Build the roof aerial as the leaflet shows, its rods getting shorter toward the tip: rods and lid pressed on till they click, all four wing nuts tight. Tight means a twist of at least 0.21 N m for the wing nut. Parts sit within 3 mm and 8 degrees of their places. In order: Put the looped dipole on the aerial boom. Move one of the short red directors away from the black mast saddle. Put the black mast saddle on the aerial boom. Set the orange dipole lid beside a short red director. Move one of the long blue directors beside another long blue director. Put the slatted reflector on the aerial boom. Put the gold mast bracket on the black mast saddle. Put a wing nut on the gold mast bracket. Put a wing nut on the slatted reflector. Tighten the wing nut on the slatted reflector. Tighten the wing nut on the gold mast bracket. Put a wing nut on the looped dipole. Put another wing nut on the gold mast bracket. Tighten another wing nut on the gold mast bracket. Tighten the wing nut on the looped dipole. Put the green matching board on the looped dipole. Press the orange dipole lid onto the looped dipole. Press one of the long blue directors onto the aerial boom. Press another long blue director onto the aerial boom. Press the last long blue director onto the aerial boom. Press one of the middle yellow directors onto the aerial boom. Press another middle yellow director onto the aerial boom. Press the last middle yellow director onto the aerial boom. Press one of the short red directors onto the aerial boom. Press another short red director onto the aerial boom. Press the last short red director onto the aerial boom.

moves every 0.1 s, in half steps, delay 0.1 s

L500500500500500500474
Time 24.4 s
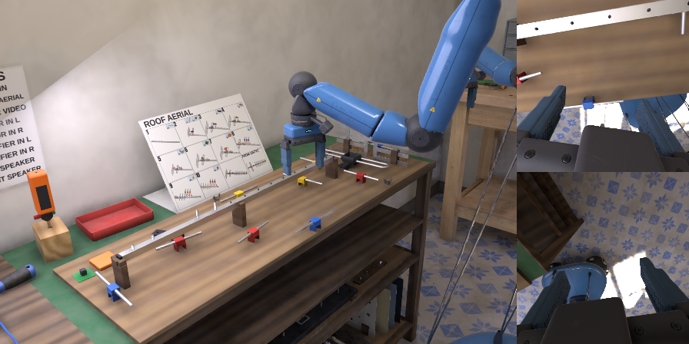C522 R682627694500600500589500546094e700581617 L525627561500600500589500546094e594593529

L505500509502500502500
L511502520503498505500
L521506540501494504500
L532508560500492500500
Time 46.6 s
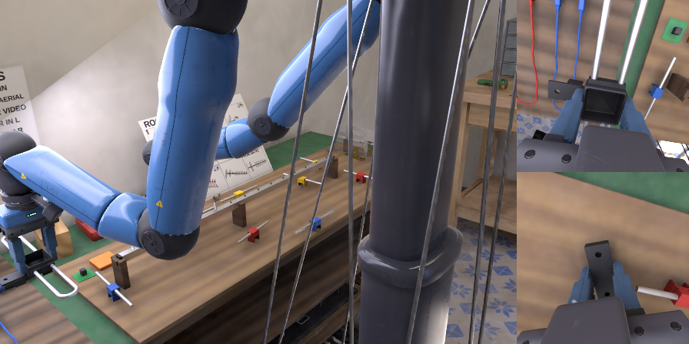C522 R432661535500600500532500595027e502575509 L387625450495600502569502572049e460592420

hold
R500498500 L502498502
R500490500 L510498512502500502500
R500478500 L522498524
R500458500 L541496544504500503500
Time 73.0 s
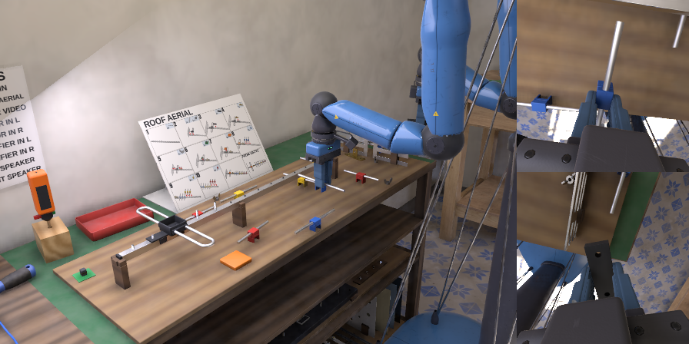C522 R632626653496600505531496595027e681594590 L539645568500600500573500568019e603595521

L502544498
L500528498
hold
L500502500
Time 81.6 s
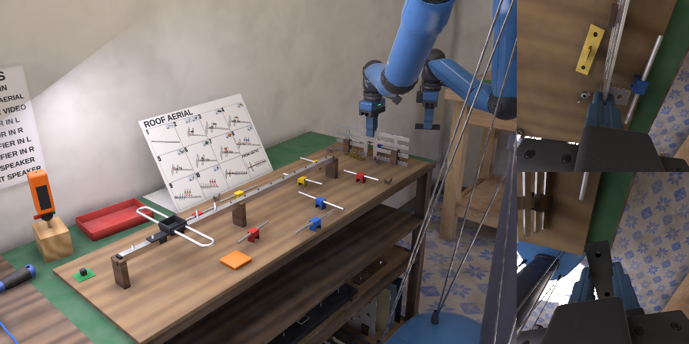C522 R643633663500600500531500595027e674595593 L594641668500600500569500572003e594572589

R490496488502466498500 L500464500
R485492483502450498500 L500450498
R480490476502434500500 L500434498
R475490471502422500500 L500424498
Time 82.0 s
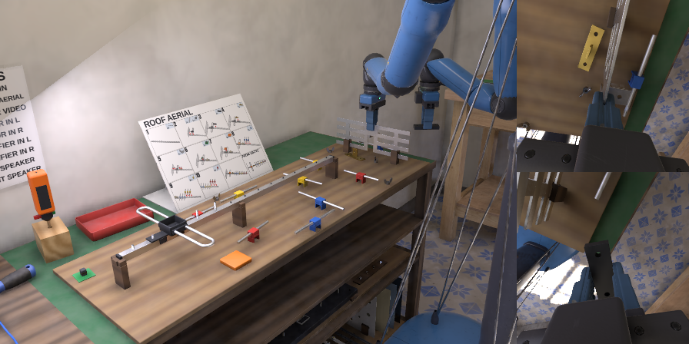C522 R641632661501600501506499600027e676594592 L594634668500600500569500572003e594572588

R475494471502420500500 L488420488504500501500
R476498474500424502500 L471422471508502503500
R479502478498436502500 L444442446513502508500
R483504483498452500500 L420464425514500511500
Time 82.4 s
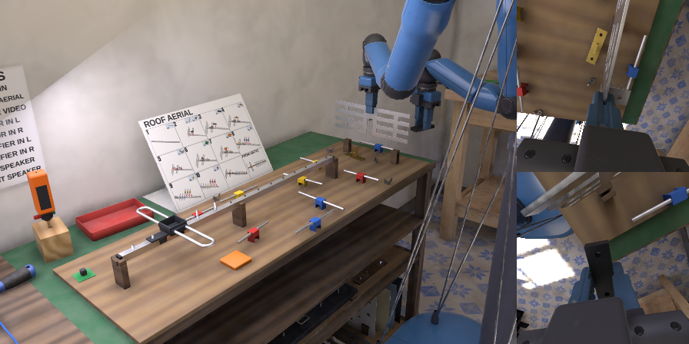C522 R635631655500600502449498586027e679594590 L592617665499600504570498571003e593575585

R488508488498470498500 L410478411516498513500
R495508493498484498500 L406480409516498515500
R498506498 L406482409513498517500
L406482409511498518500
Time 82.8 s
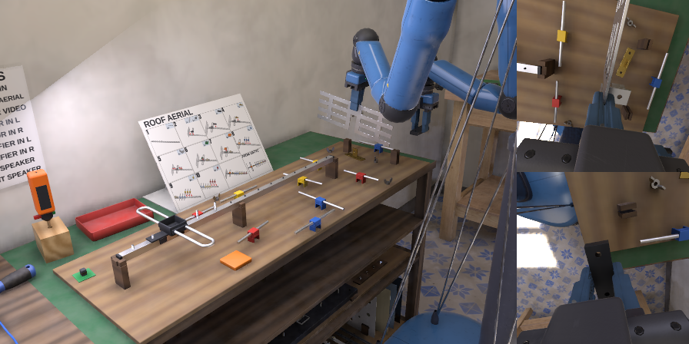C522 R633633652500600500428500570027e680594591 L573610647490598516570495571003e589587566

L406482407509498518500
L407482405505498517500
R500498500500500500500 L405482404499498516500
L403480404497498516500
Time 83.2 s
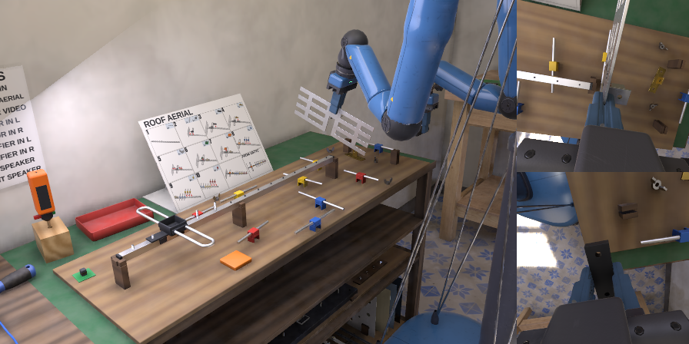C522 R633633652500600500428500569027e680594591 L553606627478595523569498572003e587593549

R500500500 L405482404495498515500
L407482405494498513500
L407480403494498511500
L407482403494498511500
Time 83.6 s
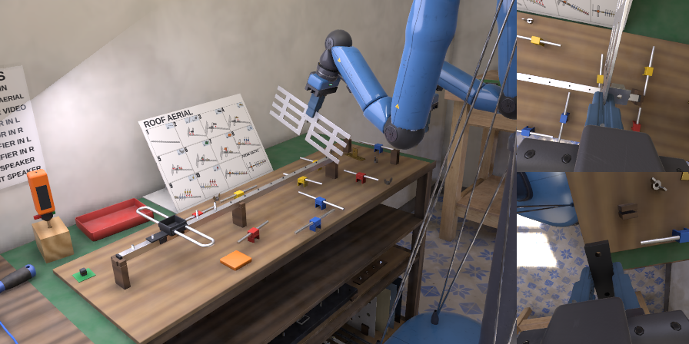C522 R633633652500600500428500569027e680594591 L532602606469593521569507572003e586594540

L409482403494498509500
L407480403494498509500
L407480405495498507500
L409482405495498505500
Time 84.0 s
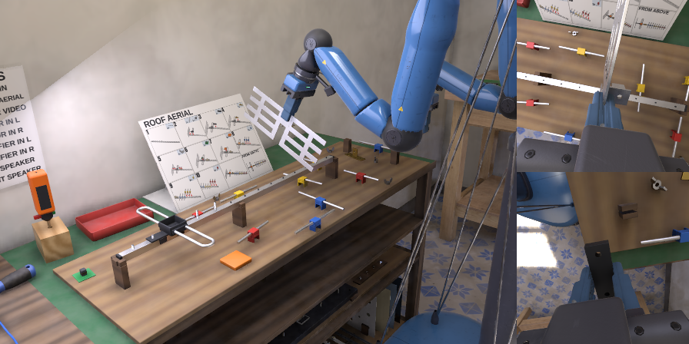C522 R633633652500600500428500569027e680594591 L512597584463591518567514573003e583594536

L421496419496498501500
L435512440497498495500
L457522464497498493500
L480524486495500491500
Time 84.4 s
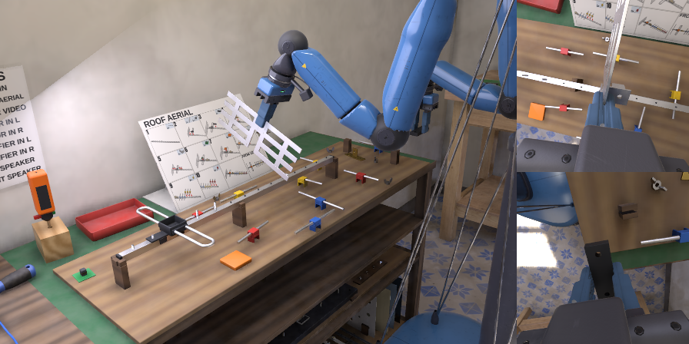C522 R633633652500600500428500569027e680594591 L495597567463592515567515573003e574593535

L492516499
L498506502
hold
hold
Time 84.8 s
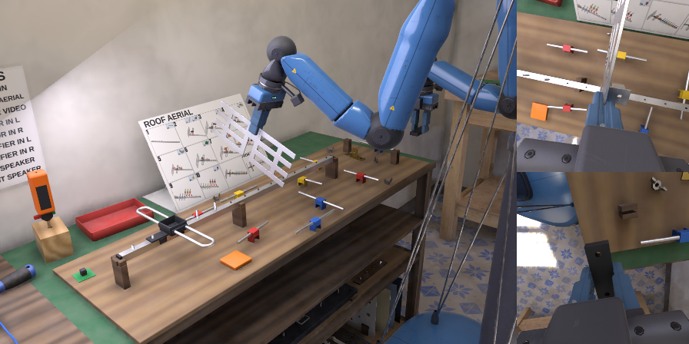C522 R633633652500600500428500569027e680594591 L492601566467593513567514573003e572593535

hold
B500503500
B500508500
B500514500
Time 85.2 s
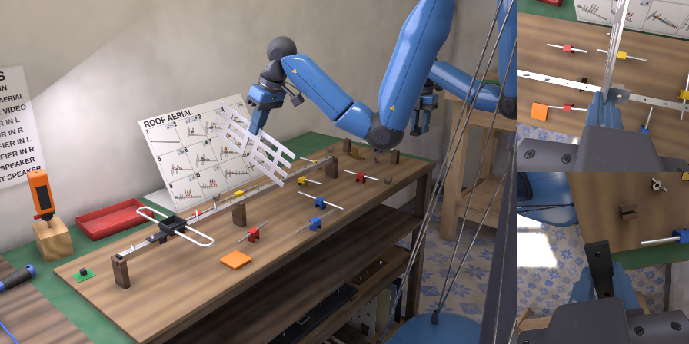C522 R632633652500600500428500569027e680594591 L492600565466593513567514573003e572593535

B500520500
B500527500
B500533500
B500538500
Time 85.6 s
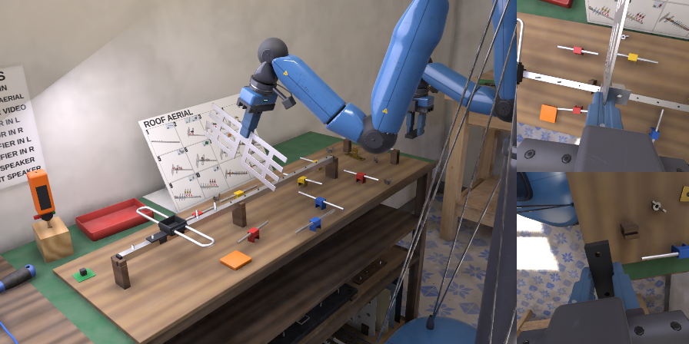C522 R625633645500600500428500569027e674594584 L485600558466593513567514573003e566593529

B500543500
B500547500
B500550501
B500553501
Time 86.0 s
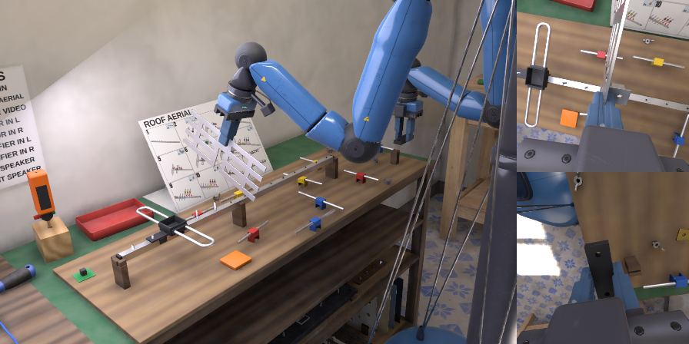C522 R612633630500600500428500569027e661594571 L471601544467593513567514573003e553593515

B500555500
B500557500
B500558500
B500558500
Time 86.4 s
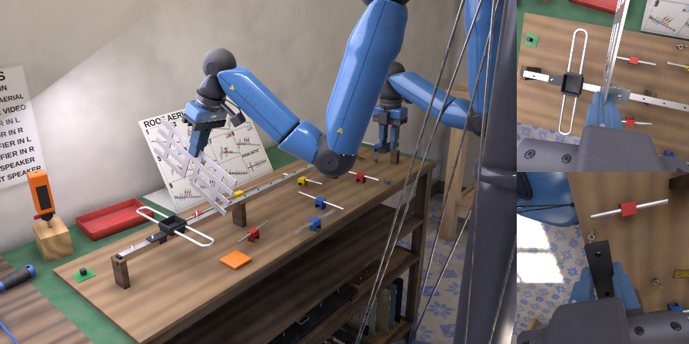C522 R594633612500600500428500569027e644594553 L454601525467593513567514573003e536593498

B500557500
B500555501
B500553501
B500550500
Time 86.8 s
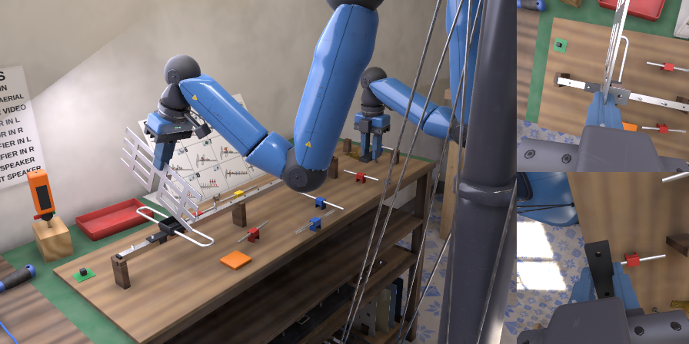C522 R576633594501600500428500569027e626594535 L436601507467593513567514573003e519593479

B500546500
B500542500
B501538500
B501532500
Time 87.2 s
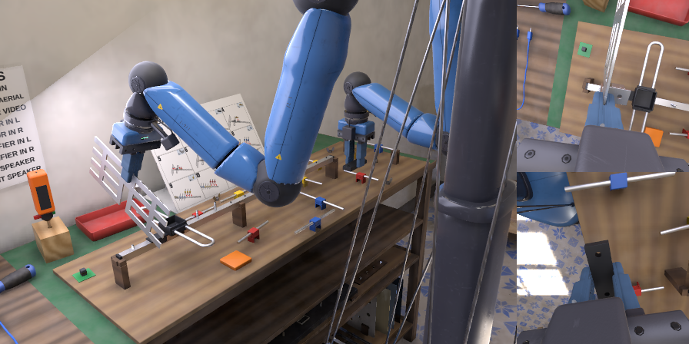C522 R563633579501600500428500569027e612594520 L422601492467593513567514573003e505593464

B500526500
B499520500
B500515500
B500508500
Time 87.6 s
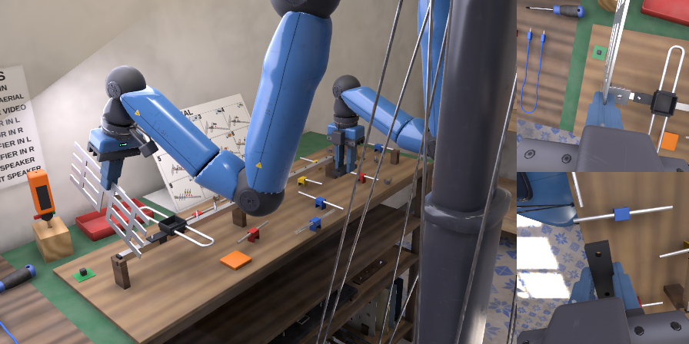C522 R555633572501600500428500569027e603594511 L415601484467593513567514573003e496593455

hold
hold
hold
hold
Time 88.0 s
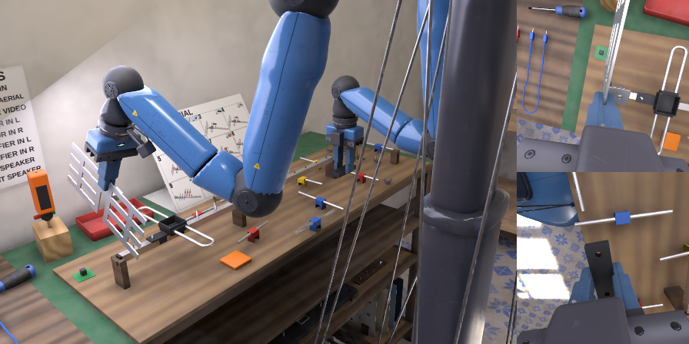C522 R555633571500600500428500569027e602594510 L414601484467593513567514573003e495593454

hold
hold
L509506497500500498500
L517516497499500496500
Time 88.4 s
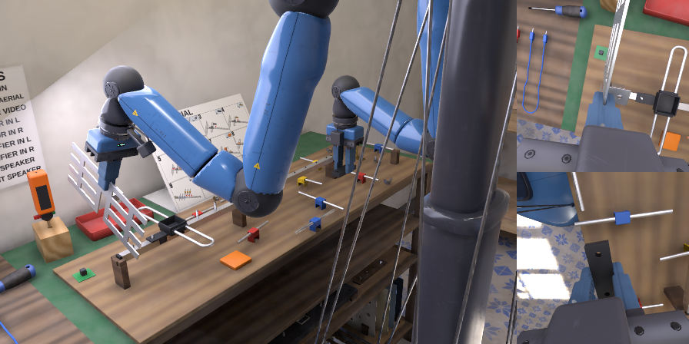C522 R554633571500600500428500569027e602594510 L414601484467593513567514573003e495593454

L523528496497500493500
L523536496496500489500
L521546496494500485500
L515552496493500483500
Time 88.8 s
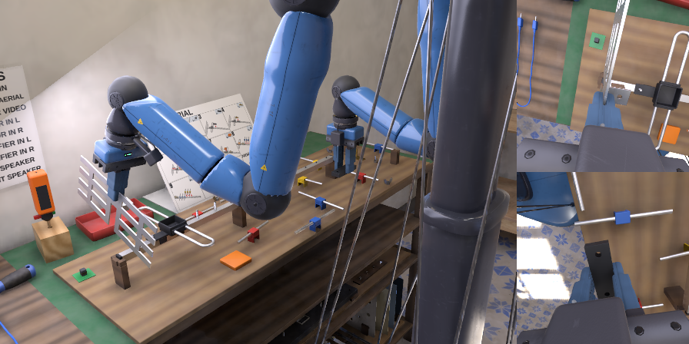C522 R555633571500600500428500569027e602594510 L419608483473596510568511572003e498593453

L506548499493500483500
L498538502494500485500
L495526503497500491500
L498516502499500494500
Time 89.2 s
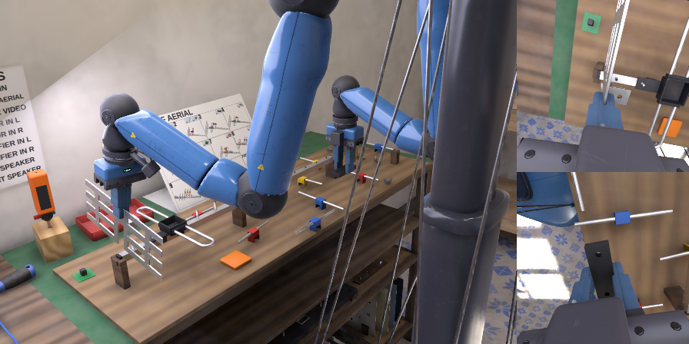C522 R554633571500600500428500569027e602594510 L420618483485599506569506572003e497593453

L500506500
L500500500
hold
hold
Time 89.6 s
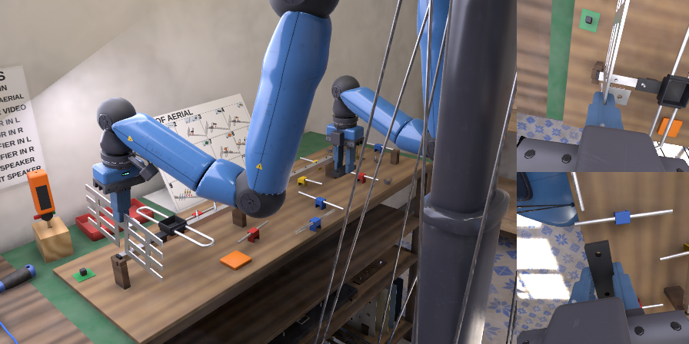C522 R555633571500600500428500569027e602594510 L420620483487599506569505572003e496593454

L498500502498502498500
L497502504497502495500
L497508504497500495500
L498514502497500495500
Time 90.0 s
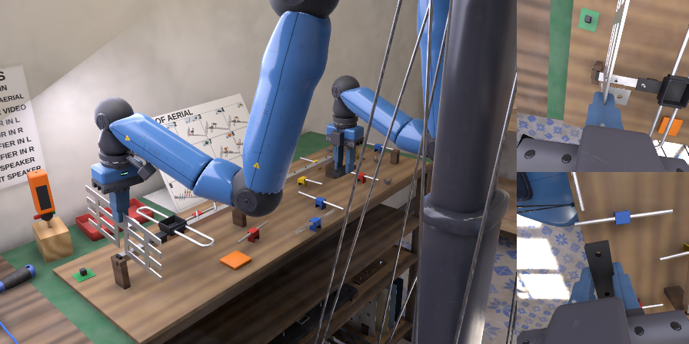C522 R554633571500600500428500569027e602594510 L419620484489599504570504571003e495592454

L496522501497500491500
L491530503496500487500
L491536503496500489500
L493536503495500491500
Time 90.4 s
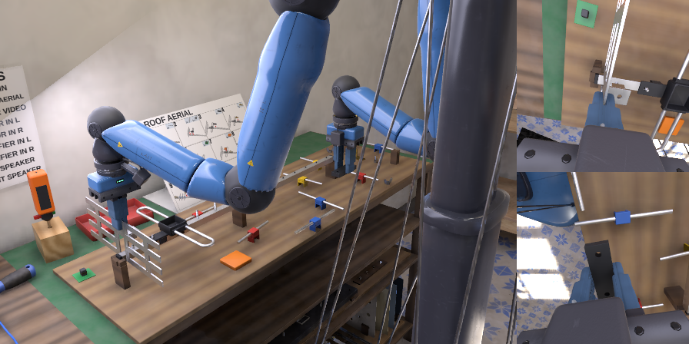C522 R555633571500600500428500569027e602594510 L418626484497600501570501571003e491591456

L496528501
L500516500
L502506500
hold
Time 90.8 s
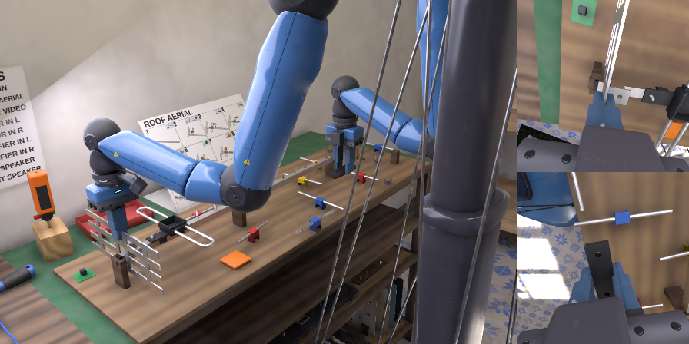C522 R554633571500600500428500569027e602594510 L417632484500600500570500571003e490591456

hold
L500500500
L500500500500500498500
L500502498
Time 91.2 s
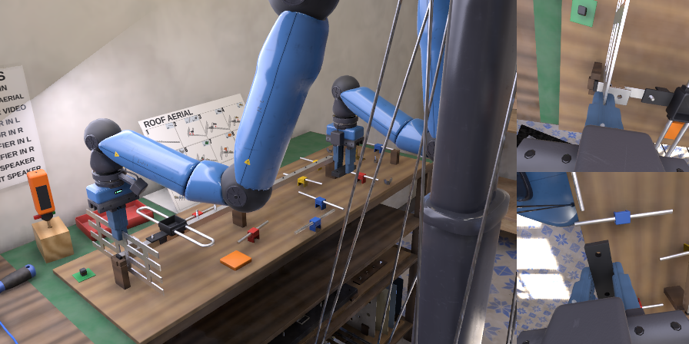C522 R554633571500600500428500569027e602594510 L417632485500600500570500571003e490591456

L500504498
L502506498
L502508500
L502508500
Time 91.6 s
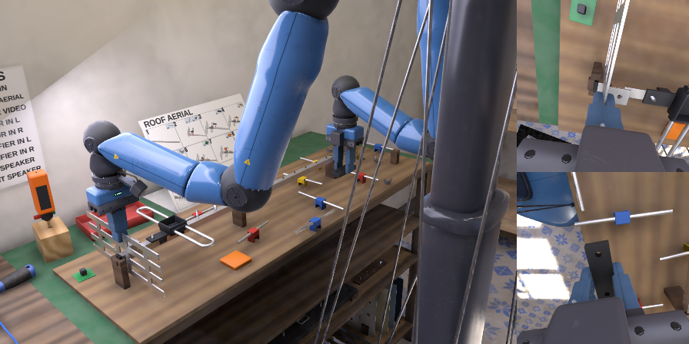C522 R554633571500600500428500569027e602594510 L417633484501600500570500571003e490591456

L500508500
L500508500
L500508500
L500508500
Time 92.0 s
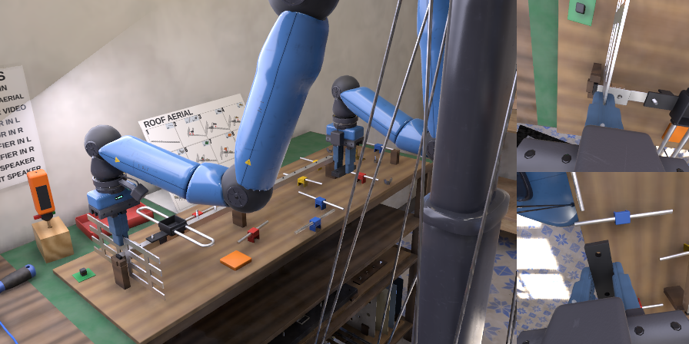C522 R554633571500600500428500569027e602594510 L417636484501600500570500571003e490591456

L500508500
L500508500
L500506500
L500500500
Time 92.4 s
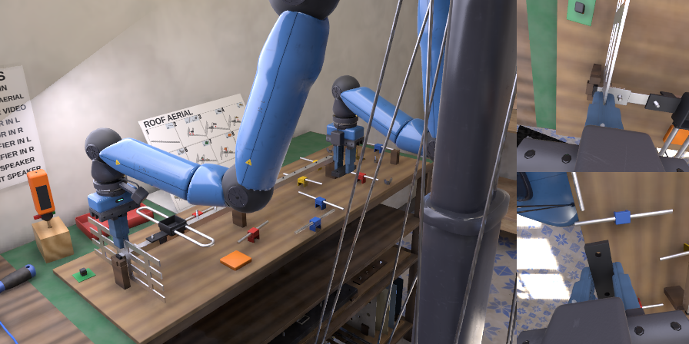C522 R555633571500600500428500569027e602594510 L417637484500600500570500571003e490591456

hold
hold
hold
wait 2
L500500500500500500515
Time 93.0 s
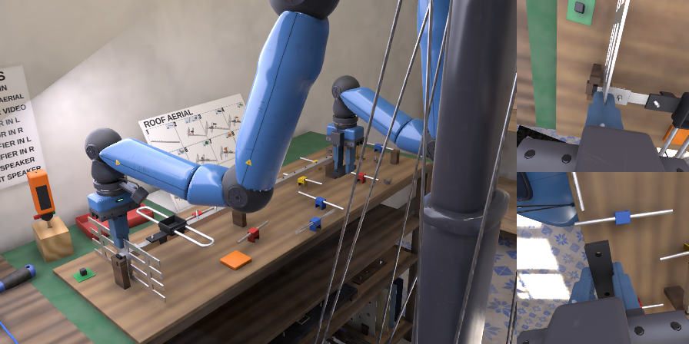C522 R555633571500600500428500569027e602594510 L417637484501600500570500571003e490591456

L500500500500500500511
hold
hold
hold
R489498496 L500490500502500502500
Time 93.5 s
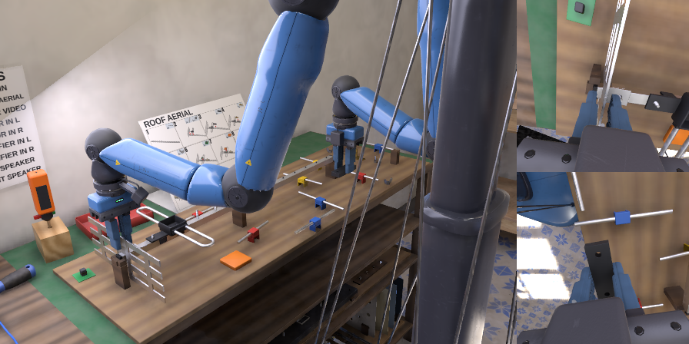C522 R554633571500600500428500569027e602594510 L417637484501600500570500571018e491591456

R473498489 L500480500503500507500
R453498480 L498462500504500511500
R430498472 L498444500504500511500
R407496464500500502500 L502434490504500511500
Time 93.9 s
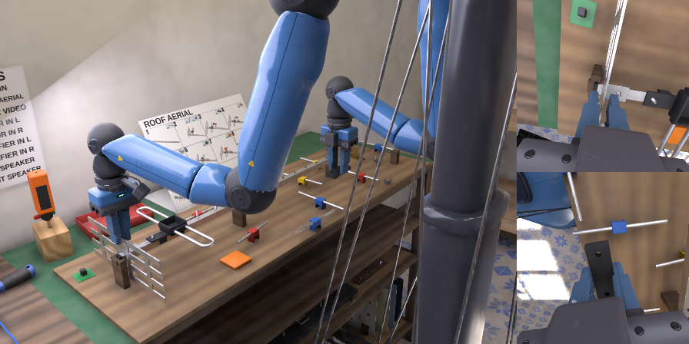C522 R549633569501600500428500569027e602594513 L417632484496600502570502571014e492592455

R389496459501500504500 L508436479504498513500
R382496455 L519454461502498513500
R378496453 L528476442501500508500
R379494451 L540506422
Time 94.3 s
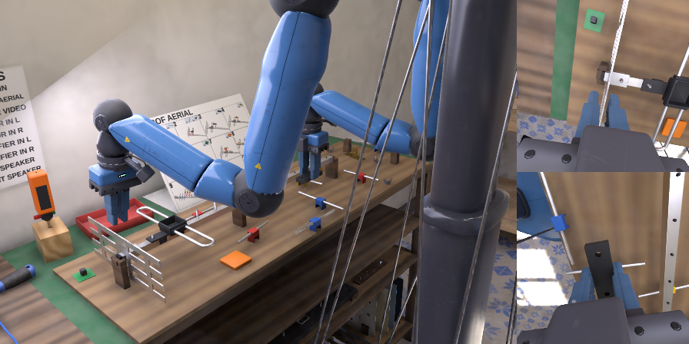C522 R526632560500600502428499569027e593596523 L419619480486599505569506572014e496593453

R379494451 L550530407497500495500
R378494453498500502500 L553540406493500491500
R378494453498500500500 L550544411494500489500
R378494453 L541542428494500487500
